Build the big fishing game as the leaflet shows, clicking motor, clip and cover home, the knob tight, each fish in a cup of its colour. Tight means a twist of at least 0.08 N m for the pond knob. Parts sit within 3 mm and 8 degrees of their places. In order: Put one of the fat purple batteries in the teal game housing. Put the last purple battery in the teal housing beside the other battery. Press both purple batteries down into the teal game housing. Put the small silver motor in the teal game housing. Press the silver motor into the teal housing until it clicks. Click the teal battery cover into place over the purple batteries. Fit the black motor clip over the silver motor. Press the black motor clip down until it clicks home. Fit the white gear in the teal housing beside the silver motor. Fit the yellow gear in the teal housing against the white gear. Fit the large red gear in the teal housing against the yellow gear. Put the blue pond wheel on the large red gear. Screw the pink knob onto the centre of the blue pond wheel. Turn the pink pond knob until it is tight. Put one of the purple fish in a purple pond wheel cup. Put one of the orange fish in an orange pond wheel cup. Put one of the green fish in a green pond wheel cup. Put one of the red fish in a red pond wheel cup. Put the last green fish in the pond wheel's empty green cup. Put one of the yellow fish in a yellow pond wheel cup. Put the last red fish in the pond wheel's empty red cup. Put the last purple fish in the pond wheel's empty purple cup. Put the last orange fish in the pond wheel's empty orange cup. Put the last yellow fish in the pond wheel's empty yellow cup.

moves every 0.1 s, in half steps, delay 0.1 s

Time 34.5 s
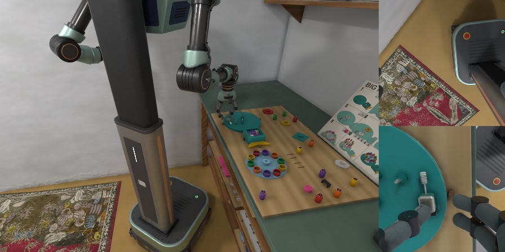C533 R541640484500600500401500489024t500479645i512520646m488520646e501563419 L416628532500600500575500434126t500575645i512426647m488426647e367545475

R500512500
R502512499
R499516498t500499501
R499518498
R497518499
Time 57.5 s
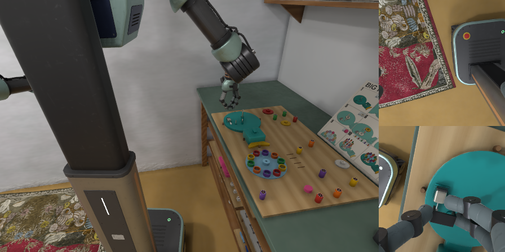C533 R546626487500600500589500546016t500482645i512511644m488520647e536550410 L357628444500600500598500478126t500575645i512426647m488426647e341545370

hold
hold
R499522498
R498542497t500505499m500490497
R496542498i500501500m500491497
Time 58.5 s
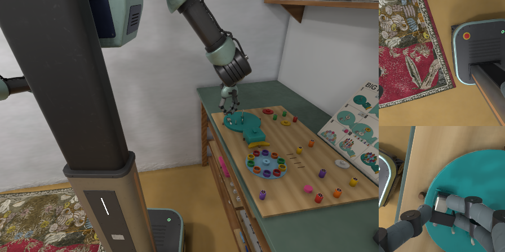C533 R545634487500600500589500546018t500481646i512513645m488519646e532553412 L356628444500600500598500478126t500575645i512426647m488426647e341545370

R497500499501502497500t500506498
R495508499501500490500i500499500m500492498
R492516498501500481500t500507498m500491497
R490520499501500474500t500508497i500498499m500490497
R490518499501500474500t500507498i500498499
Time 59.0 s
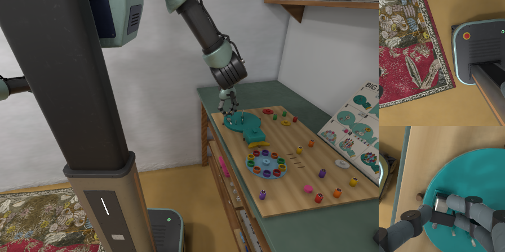C533 R545638487512599500588489546017t500482645i512513645m488519646e526557411 L356628444500600500598500478126t500575645i512426647m488426647e341545370

R493516500502498483500m500491497
R497514499t500506498i500500501m500490497
R503508498i500501500m500491497
R507502500501500502500t500505498
R507500500500500512500t500505499i500501500m500492498
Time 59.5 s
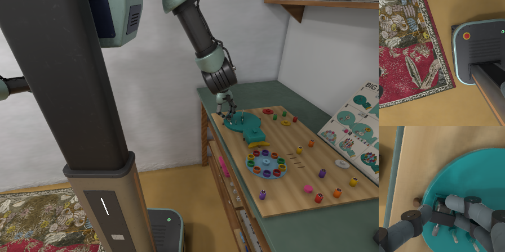C533 R544641486519598501587483547017t500482645i512512645m488519646e522559411 L356628444500600500598500478126t500575645i512426647m488426647e341545370

R507500500496500521500
R507500500494500526500t500506498m500491497
R504502500494500526500
R502506499498500517500t500505498m500492498
R499510498t500504499m500493498
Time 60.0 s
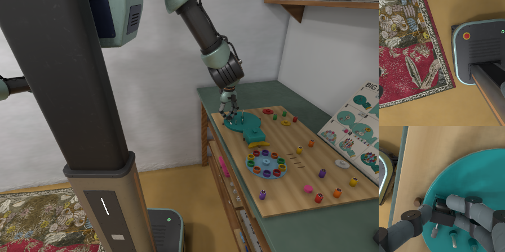C533 R545642487500600498588501547018t500481645i512513645m488519647e528556415 L357628444500600500598500478126t500575645i512426647m488426647e341545370

Ri500501500
R497500499m500492498
hold
hold
Rt500503499m500495498
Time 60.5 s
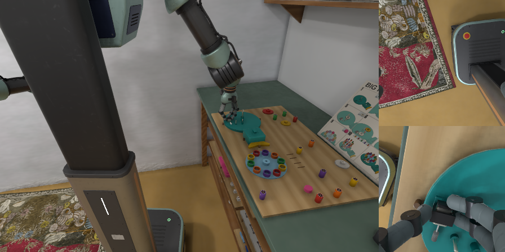C533 R545643487500600498588501547018t500481646i512514645m488519647e527556415 L356628444500600500598500478126t500575645i512426647m488426647e341545370

Rt500501499m500498499
Rt500499500i500501500m500501500
Rt500498500i500502500m500502500
Rt500497500i500504500m500503500
Rt500496500i500504500m500504500
hold
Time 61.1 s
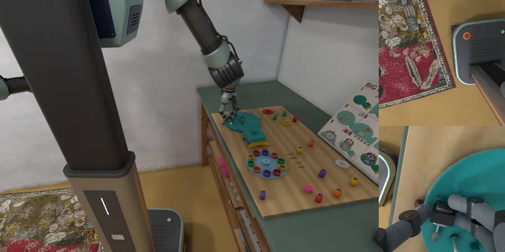C533 R545643487500600498588501547024t500478646i512516645m488522647e527556415 L356628444500600500598500478126t500575645i512426647m488426647e341545370

Ri500504501m500501500
Ri500504501m500499500
Ri500504501
Ri500503501
hold
hold
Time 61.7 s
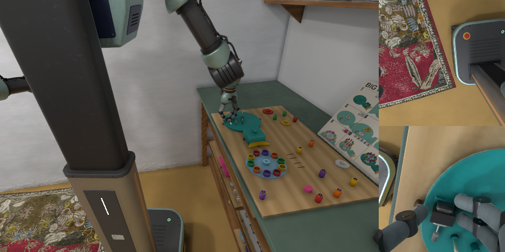C533 R545643487500600498588501547030t500476646i512522646m488523647e527556415 L356628444500600500598500478126t500575645i512426647m488426647e341545370

R500484500
R500472500504498500500
R507472500504486500500
R514482504500472500500
R522492510500464500500
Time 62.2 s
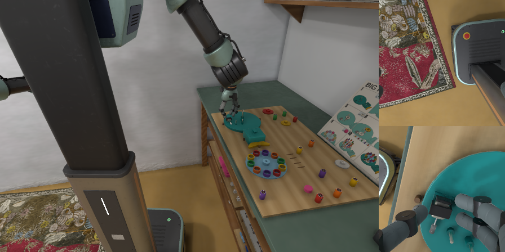C533 R547638487500600500583500555030t500476646i512522647m488523647e530554414 L356628444500600500598500478126t500575645i512426647m488426647e341545370

R526502513500466500500
R518508508500478500500
R506508503
R499510498500498500500
R499512498
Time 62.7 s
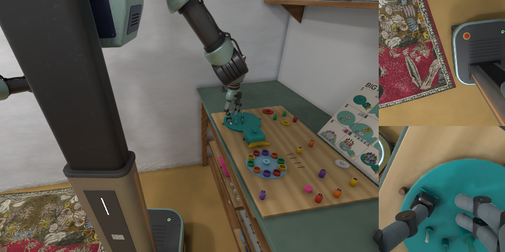C533 R550639489500600500573500569030t500476645i512522647m488523647e530554417 L356628444500600500598500478126t500575645i512426647m488426647e341545370

R499518498
R499522498
hold
R502520499
hold
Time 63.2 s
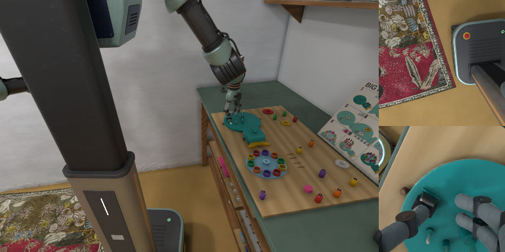C533 R550640489499600499572501569028t500477644i512522647m488523647e530554418 L356628444500600500598500478126t500575645i512426647m488426647e341545370

Rt500498502
R502516499
R502492499
R500466500t500498502
R500444500
R504434495t500504500i500497500m500496500
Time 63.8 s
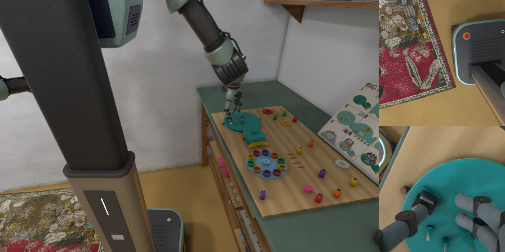C533 R551636489500600500573501569031t500475646i512522647m488523647e533552415 L357628445500600500598500478126t500575645i512426647m488426647e341545370

R530446480t500505498m500497499
R564460467500498500500t500504499m500497500
R586480461500496500500t500505498i500498499m500497499
R594494459t500499500i500499500m500501500
R592510458500498500500t500503499i500497499m500497499
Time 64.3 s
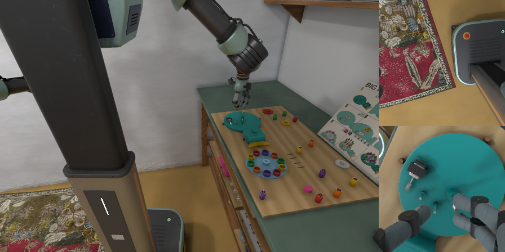C533 R564626483500600500572500570022t500481645i512519646m488519646e546540410 L356627444500600500598500478126t500575645i512426647m488426647e341545370

R582516462500498500500t500506499i500494499m500495499
R550512475500498500500t500509497i500493498m500493498
R514502492t500498501i500502501m500501501
hold
R497498499
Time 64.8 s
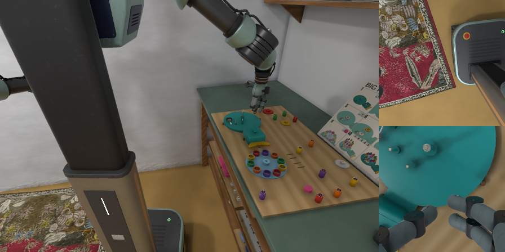C533 R578629476500600500571500571014t500485644i512515646m488516646e548537411 L357627444500600500598500478126t500575645i512426647m488426647e341545370

B500499499
Rm500501500 B502495492
B506487479
B511478464
B515468450
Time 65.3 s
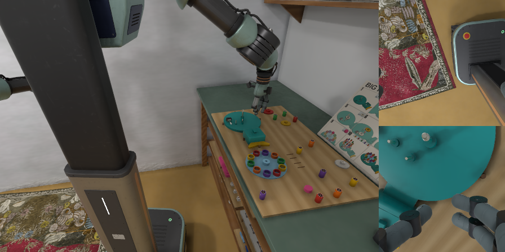C533 R582628473500600500572500569021t500480645i512519647m488519647e550537408 L359628446500600500597500476126t500575645i512426647m488426647e342545373

B518461438
B519456431
B520453425
B520452424
B519454427
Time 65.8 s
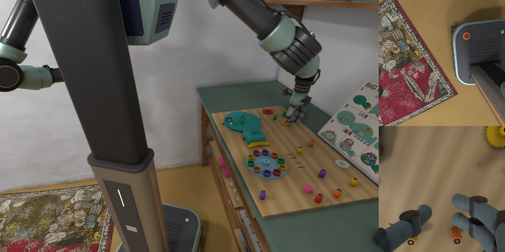C533 R620629439500600500587500549021t500480645i512519647m488519647e574537381 L397628469500600500588500452126t500575645i512426647m488426647e364545405

B518457432
B515464442
B512472454
B509479466
B506489482
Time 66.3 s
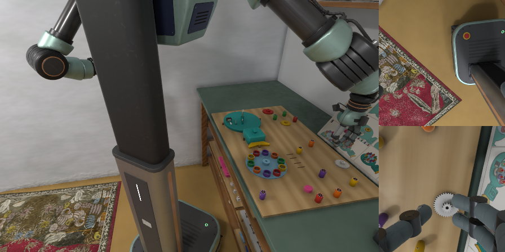C533 R644629403499600500596501529021t500480645i512519647m488519647e586537358 L433627479500600500576500435126t500575645i512426647m488426647e384545422

hold
hold
hold
hold
hold
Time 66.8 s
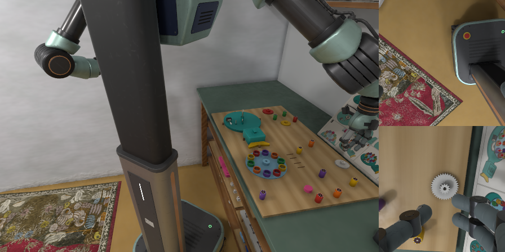C533 R644628400500600500596500527021t500480645i512519647m488519647e586537357 L434628480500600500574500433126t500575645i512426647m488426647e385545423

hold
hold
hold
hold
R499522503
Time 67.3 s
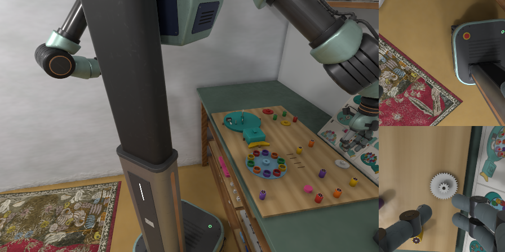C533 R645629400500600500596500527021t500480645i512519647m488519647e586537357 L435627480500600500574500433126t500575645i512426647m488426647e385545423

R500546504
R499548505
R499530503
hold
R497502499
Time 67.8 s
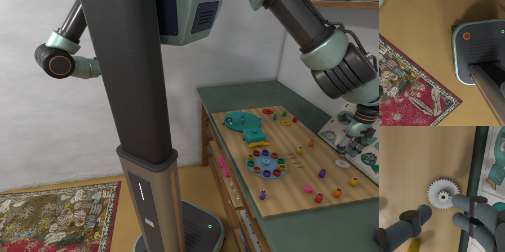C533 R645637400500600500596501527021t500480645i512519647m488519647e584544364 L435627480500600500574500433126t500575645i512426647m488426647e385545423

hold
hold
R498520501t500504500i500496500m500496500
R497540499i500495500m500495500
R496542500t500504500i500495500m500495500
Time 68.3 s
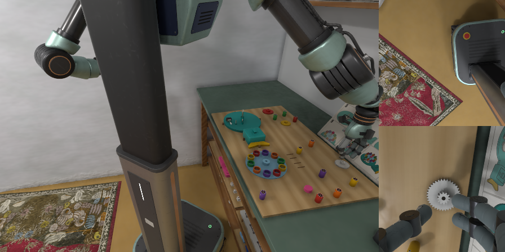C533 R645641400500600500596500527018t500482645i512517647m488517647e583546367 L435627480500600500574500433126t500575645i512426647m488426647e385545423

R498530501i500498499m500498499
R498522501t500505499i500496499m500496499
R497514499t500504500i500495500m500495500
R497508499t500504501i500496501m500497501
Rt500503501i500500501m500497501
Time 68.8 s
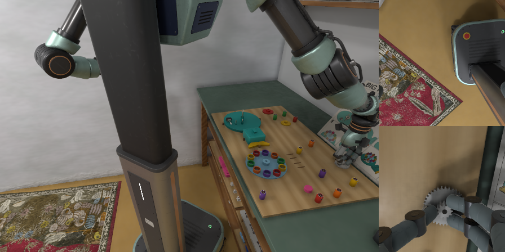C533 R645647401500600500596500527007t500487645i512512646m488512646e583548372 L435628480500600500574500433126t500575645i512426647m488426647e385545423

Rt500501499i500500499m500500499
Rt500503498i500497498m500497498
hold
Rt500504499i500496499m500496499
hold
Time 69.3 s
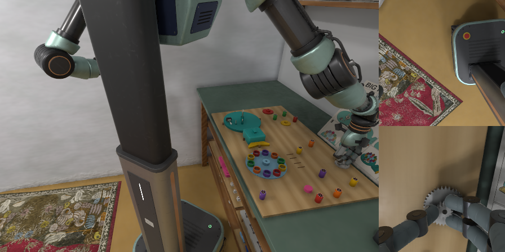C533 R645647401500600500596500527005t500489645i512511646m488511646e583548372 L435628480500600500574500433126t500575645i512426647m488426647e385545423

hold
R497504499
R497486499
R493466500500498500500
R463456512500488500500
R425456523500476500500t500504498
R400460530500470500500
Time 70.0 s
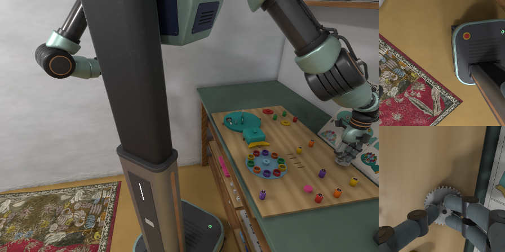C533 R640641402500600500594500533005t500489645i512510646m488511646e580545361 L436627480500600500574500433126t500575645i512426647m488426647e385545423

R395460533500468500500
R394460536501468502500
R397460534501468502500
R397462534501468502500
R396462535501468502500
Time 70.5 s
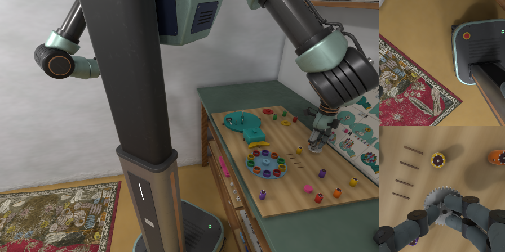C533 R616632410501600500583500556005t500489645i512511646m488511646e575542349 L435628480500600500574500433126t500575645i512426647m488426647e385545423

R397464534501468502500
R394466536498468501500
R396486535498468501500
R400508535500470500500
R429512525501478502500
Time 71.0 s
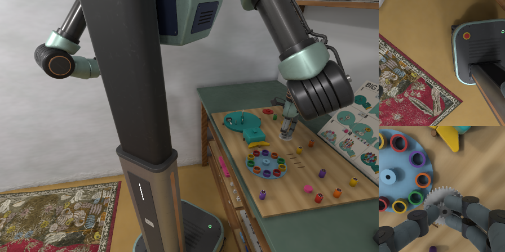C533 R589624419501600500563500577005t500489645i512511646m488511646e560549347 L435627480500600500574500433126t500575645i512426647m488426647e385545423

R469504511
hold
hold
hold
hold
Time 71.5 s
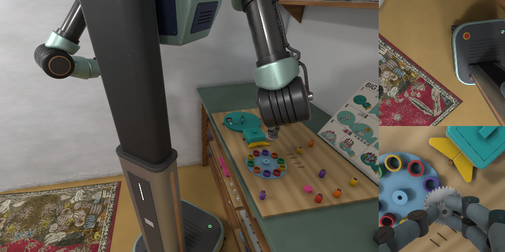C533 R580626422500600500555500583005t500489645i512511646m488511646e549555350 L435627480500600500574500433126t500575645i512426647m488426647e385545423

R500500500
hold
hold
hold
B500500502
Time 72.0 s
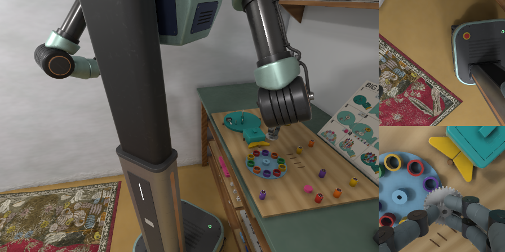C533 R580626422500600500555500583005t500489645i512511646m488511646e549555350 L435628480500600500574500433126t500575645i512426647m488426647e385545423

R500500500 B500501511
B501502525
B501504540
B502505553
B502506564
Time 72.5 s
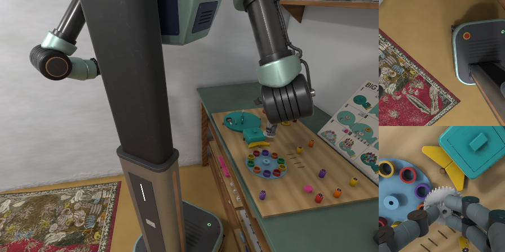C533 R578626429500600500550500587005t500489645i512511646m488511646e553555356 L430627478500600500579500438126t500575645i512426647m488426647e384545418

B502506571
B501507574
B502507575
B502507573
B502506566
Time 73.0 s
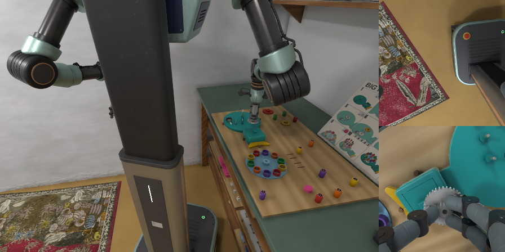C533 R566626460500600500524500597005t500489645i512511646m488511646e562555385 L410628466500600500593500462126t500575645i512426647m488426647e382545393

B501505556
B501504545
B501502529
B501501515
hold
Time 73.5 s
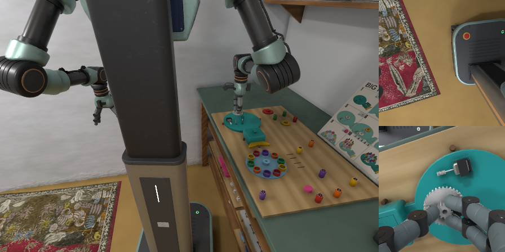C533 R554626477500600500508500600005t500489645i512511646m488511646e563555399 L400628456500600500598500478126t500575645i512426647m488426647e384545382

hold
hold
hold
R499514498
R500530496
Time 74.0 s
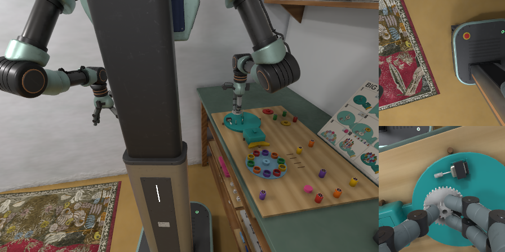C533 R554626477500600500508500600005t500489645i512511646m488511646e562555399 L400628456500600500598500478126t500575645i512426647m488426647e384545382

R501530497500502500500
R501520497
hold
R500502500
hold
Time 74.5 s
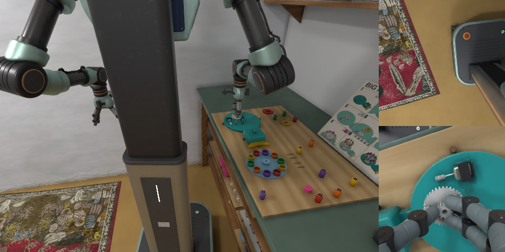C533 R554632476500600500509500600005t500489645i512511646m488511646e560556399 L400628456500600500598500478126t500575645i512426647m488426647e384545382

R500500500
R500502500
R500514500
R498524501
R497522499t500503499m500496498
R498516501
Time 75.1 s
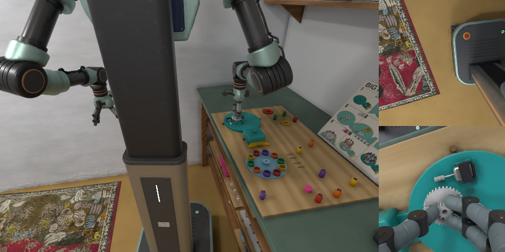C533 R554635476500600500509500600005t500489645i512511646m488511646e557558399 L400628456500600500598500478126t500575645i512426647m488426647e384545382

R500514500
R500514500
R500508500
hold
hold
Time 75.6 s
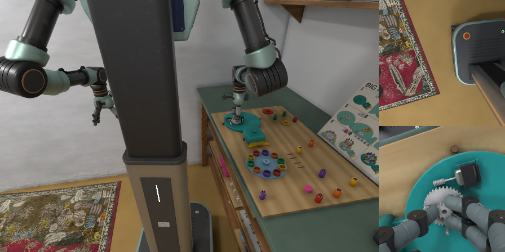C533 R554639476500600500509500600005t500489645i512510646m488510646e556558400 L400628456500600500598500478126t500575645i512426647m488426647e384545382

R500510500
R499520498t500503499i500498499m500498499
R499518498t500501500i500499500m500499500
R500508500t500499500i500501500m500501500
R500504500t500498500i500502500m500502500
